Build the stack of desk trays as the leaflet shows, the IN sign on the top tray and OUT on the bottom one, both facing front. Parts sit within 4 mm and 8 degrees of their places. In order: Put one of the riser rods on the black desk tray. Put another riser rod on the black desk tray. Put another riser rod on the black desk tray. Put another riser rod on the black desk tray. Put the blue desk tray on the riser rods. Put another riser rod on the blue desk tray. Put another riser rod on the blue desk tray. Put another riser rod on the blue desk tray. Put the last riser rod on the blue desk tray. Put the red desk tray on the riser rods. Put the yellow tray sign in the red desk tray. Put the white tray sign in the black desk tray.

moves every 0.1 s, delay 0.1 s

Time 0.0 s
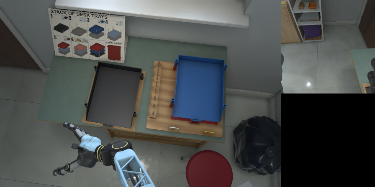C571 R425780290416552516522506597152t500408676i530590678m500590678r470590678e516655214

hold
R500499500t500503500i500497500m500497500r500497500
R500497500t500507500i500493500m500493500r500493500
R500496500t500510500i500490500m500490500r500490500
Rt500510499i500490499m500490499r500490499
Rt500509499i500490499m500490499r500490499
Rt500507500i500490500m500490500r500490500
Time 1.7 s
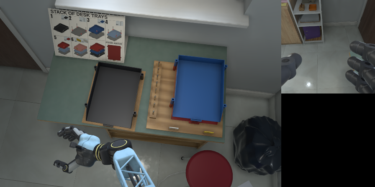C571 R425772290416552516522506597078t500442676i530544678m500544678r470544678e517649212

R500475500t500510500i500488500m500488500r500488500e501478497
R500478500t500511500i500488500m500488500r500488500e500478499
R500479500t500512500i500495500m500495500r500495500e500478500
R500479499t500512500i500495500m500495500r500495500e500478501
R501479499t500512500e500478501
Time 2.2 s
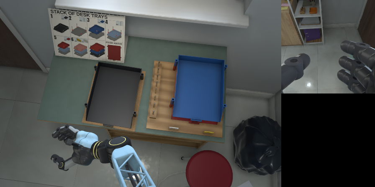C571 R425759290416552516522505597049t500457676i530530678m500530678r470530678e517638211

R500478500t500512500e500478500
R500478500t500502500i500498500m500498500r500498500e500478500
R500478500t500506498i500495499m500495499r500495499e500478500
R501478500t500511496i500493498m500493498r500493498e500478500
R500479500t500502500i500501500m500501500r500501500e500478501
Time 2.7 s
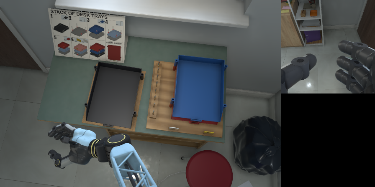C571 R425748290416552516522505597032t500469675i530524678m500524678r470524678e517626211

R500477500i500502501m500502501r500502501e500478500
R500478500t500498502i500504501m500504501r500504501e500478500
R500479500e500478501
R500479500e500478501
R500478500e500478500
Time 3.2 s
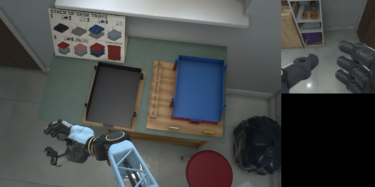C571 R425737290416552516522505597031t500471675i530526678m500526678r470526678e517615211

R500477500e500478499
R501480499e499479501
R501484500e498480505
R500490500e498485506
hold
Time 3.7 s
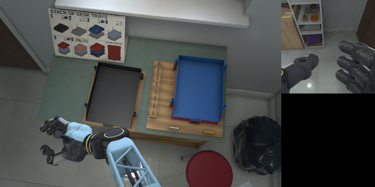C571 R425727290416552516522505598031t500471676i530526678m500526678r470526678e517604212

hold
hold
hold
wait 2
R501501500
R502504501499501499500
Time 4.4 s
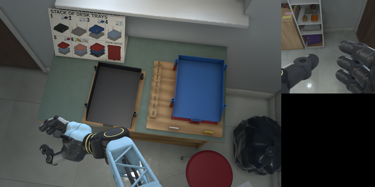C571 R425727290416552516522505597031t500471676i530526678m500526678r470526678e517603213

R504509503497502497500
R507514504496503496500
R509518506495503495500
R512523507494504493500
R514526508493506492500
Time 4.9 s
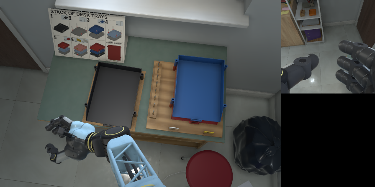C571 R428734292420558516526510596031t500471676i530526678m500526678r470526678e516603216

R517531509493507491500
R520534510492508490500
R523537511492509489500
R526539512492511488500
R529541513492512486500
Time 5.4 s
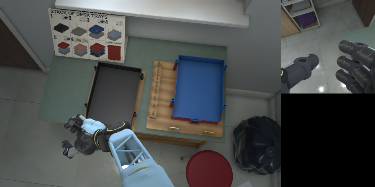C571 R438751297433572517541518589031t500471676i530526678m500526678r470526678e514606225

R533542514492513486500e496510524
R535543515493513485500e497511526
R538543516494514485500e496512527
R540542517495515485500e493513527
R542541517497516485500e493515528
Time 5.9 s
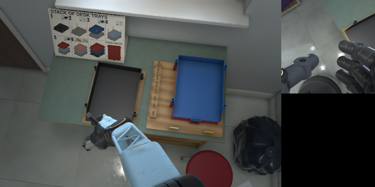C571 R457774305456588519565516575031t500471676i530526678m500526678r470526678e512612238

R543540519499517485500e493516529
R544538519500517485500e493517529
R544536520502517486500
R543534521504517487500
R543532521505516488500e491521529
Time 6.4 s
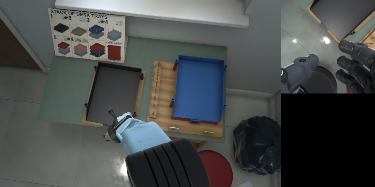C571 R479793315485595527585499552031t500471676i530526678m500526678r470526678e510620254

R541529522507515489500e491522528
R537526523509515490500e492523528
R535524523510514492500e493524527
R532522523511513493500e494525526
R528520523512512495500e496525525
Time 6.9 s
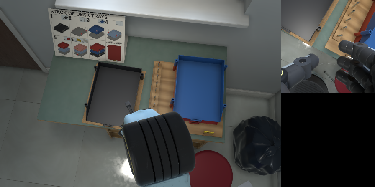C571 R500807327508592539594480527031t500471676i530526678m500526678r470526678e507632269

R525517522512511496500e496525524
R522516521513510498500e497525524
R519515520513508499500e497525522
R515514518513507501500e498525521
R512512517513506502500e498524519
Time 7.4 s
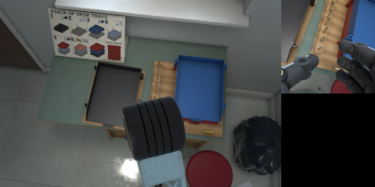C571 R511816338520581555596473505031t500471676i530526678m500526678r470526678e506645281

R509510515512505503500e499523517
R507510514511504503500e499522516
R505509512510504504500e500521514
R503508510510503504500e500520513
R502507509509502504500e500518511
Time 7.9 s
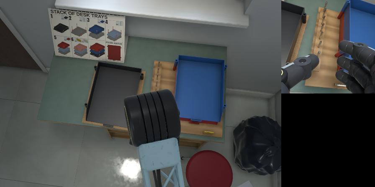C571 R515821346521571567597479492031t500471676i530526678m500526678r470526678e506656289

R501506507508502504500e500515510
R500506505506501504500e500513508
R500504505505501504500e500511507
R500503504504501503500e499509505
R500502502503501502500e500507504
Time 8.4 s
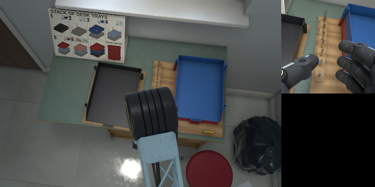C571 R515824349518564574598487488031t500471676i530526678m500526678r470526678e506663294

R499502501502500502500
hold
R501500500
hold
hold
R500501500
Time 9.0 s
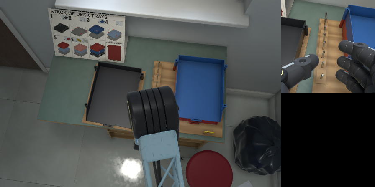C571 R515824350517563576599489487031t500471676i530526678m500526678r470526678e506665295

R500508500
R500517500
R501532500e495533515
R501543500
R501549500501499499500
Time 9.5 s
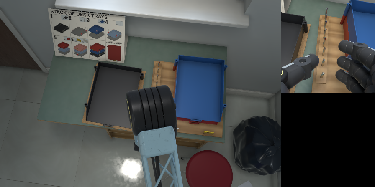C571 R515833350517563576599489487031t500471676i530526678m500526678r470526678e506672299

R501546500
R501536499
R500523499
R500511499
hold
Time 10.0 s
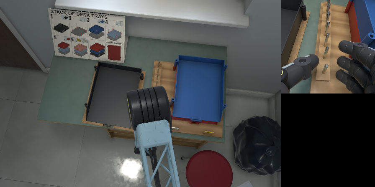C571 R516852350517562577599488487031t500471676i530526678m500526678r470526678e505693306

hold
hold
R500504500t500503500i500497500m500497500r500497500e496503500
R500509500t500504500i500495500m500495500r500495500
R499515500499500500500t500504500
R499518500t500504500i500496500m500496500r500496500
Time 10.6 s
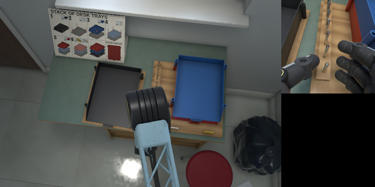C571 R516854350517562576599489488027t500473676i530524678m500524678r470524678e504696307

R500516500t500502500i500499500m500499500r500499500
R500512499500500501500t500505499i500498500m500498500r500498500
Rt500501500i500499500m500499500r500499500
R500502500t500502500
Rt500500501
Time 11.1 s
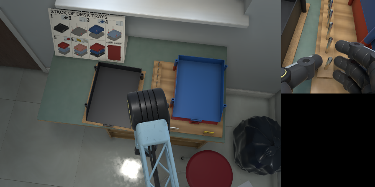C571 R515861350517563576599489487018t500478675i530520678m500520678r470520678e505702308

Rt500503500i500496500m500496500r500496500
Rt500504500
Rt500505500i500496500m500496500r500496500
Ri500495500m500495500r500495500
Rt500504500
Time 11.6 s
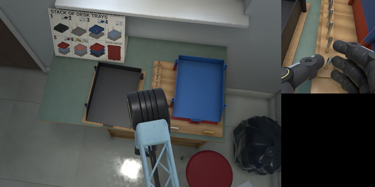C571 R515861350516563576599489488010t500482676i530516678m500516678r470516678e505702308

Rt500504500i500495500m500495500r500495500
Rt500504500i500495500m500495500r500495500
Rt500499500i500495500m500500499r500495500
Ri500495500m500501500r500495500
Rt500503499i500500499m500497499r500500499
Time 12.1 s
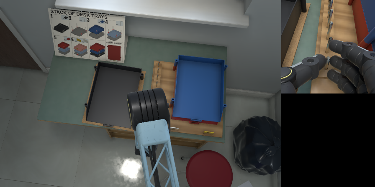C571 R515861350516563576599489488006t500484676i530509678m500513678r470509678e505702308

Rt500507498i500500499m500495499r500500499
Rt500509497i500499499m500494498r500499499
Rm500494498
Rm500493498
R500495500
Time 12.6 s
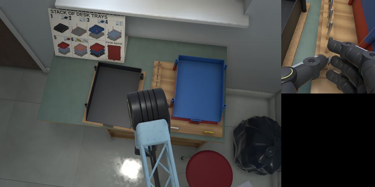C571 R515861350516563576599489488003t500487675i530507677m500514679r470507677e505702308

R500488500m500492497
R500480500m500491497
R499475501
R494474505500499500500e494472492
R486475513500498500500e491474491
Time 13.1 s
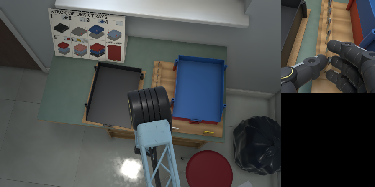C571 R515852350516563576599489488003t500487675i530507677m500514679r470507677e505695307

R476478521500496500500e489477491
R468480528500494500500
R463482532500493500500
R461484534500493500500
R460488535500493500500
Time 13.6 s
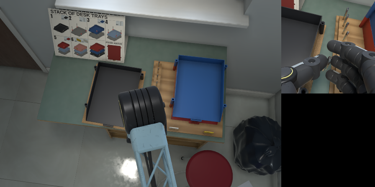C571 R500842363509563577599489497003t500487675i530507677m500514679r470507677e500684302

R459493535500493500500e484498495
R459496536500493500500e484503497
R458497536500492500500e486505498
R460497535500492500500e489506499
R460498535500492500500e489510500
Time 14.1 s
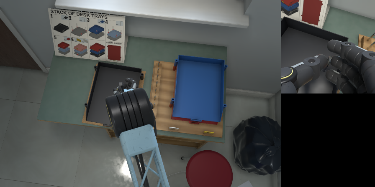C571 R479839382500563578599489509003t500487675i530507677m500514679r470507677e492684300

R459497535500492501500e490512501
R459497535500493501500
R459497535500493500500t500505499m500490496
R459497536500492500500
R460497536500492500500
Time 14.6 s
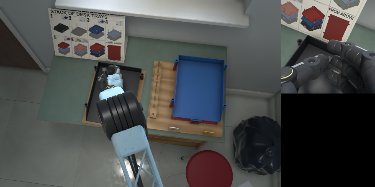C571 R458838400490563577597489522003t500487675i530507677m500514679r470507677e486690300

R461498535500492501500
R461497533500493501500
R465498531500493500500
R471498525501494500500
R481499517
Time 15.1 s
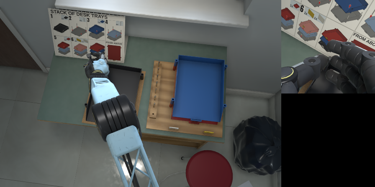C571 R438837417481564575593489534003t500487676i530507677m500514679r470507677e481700301

R490499509500498501500
R496499504
hold
hold
hold
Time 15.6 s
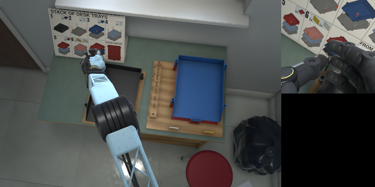C571 R434837421478563574593489536003t500487676i530507677m500514679r470507677e480705301

R501506497
R502512494
R502518493e499512502
R501519494e496514501
R501519495e498514501
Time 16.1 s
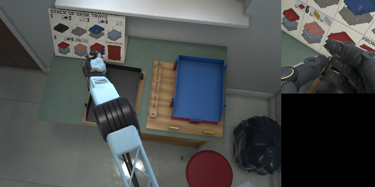C571 R434842419478563574593489536003t500487676i530507677m500514679r470507677e480707302

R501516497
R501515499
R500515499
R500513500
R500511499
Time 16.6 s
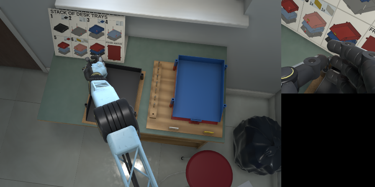C571 R434850418478563574593489536003t500487676i530507677m500514679r470507677e480714303

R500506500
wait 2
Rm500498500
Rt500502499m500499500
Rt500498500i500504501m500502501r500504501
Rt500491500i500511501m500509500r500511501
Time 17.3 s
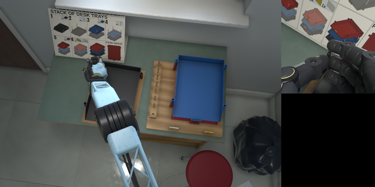C571 R434853418478563574593489536000t500490675i530507677m500509677r470507677e480717303

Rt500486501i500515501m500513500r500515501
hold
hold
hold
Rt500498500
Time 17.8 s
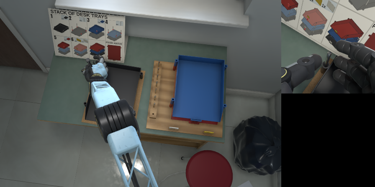C571 R434853418478563574593489536021t500477676i530522678m500521678r470522678e480717303

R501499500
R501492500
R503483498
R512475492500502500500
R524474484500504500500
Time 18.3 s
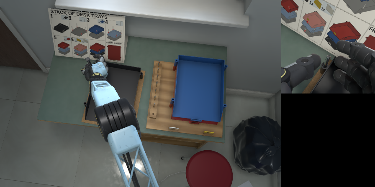C571 R435848417478563574593489536023t500475676i530522678m500522678r470522678e480714303

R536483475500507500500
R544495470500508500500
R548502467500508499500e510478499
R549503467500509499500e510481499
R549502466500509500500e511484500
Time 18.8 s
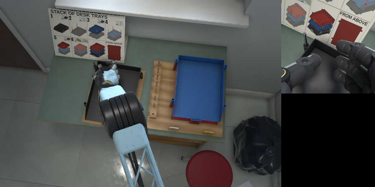C571 R455843403487563577596489525023t500475676i530522678m500522678r470522678e486698302

R549502466500509500500
R549502467500509499500
R549503467500509499500
R548503467500509500500
R549503466500509500500e515493502
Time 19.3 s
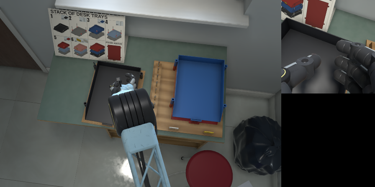C571 R480844386499563578599489510023t500475676i530522678m500522678r470522678e493690302

R549502467500509500500e513493501
R548502467500509499500
R548502467500509499500
R547504467500508500500
R543510471500508500500
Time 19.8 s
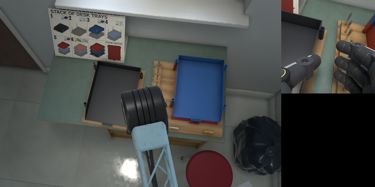C571 R504845369511563577599489495023t500475676i530522678m500522678r470522678e502687304

R535516476500506500500e509514506
R521520486500504499500e503519506
R508518494e500517505
R501511499
hold
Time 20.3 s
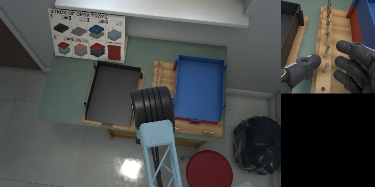C571 R517853361517563576599489488023t500475676i530522678m500522678r470522678e507693306

hold
R500500499
R500502500t500502500i500499500m500499500r500499500
R500508500m500500501
R500515500500500501500t500505499i500498500m500499500r500498500
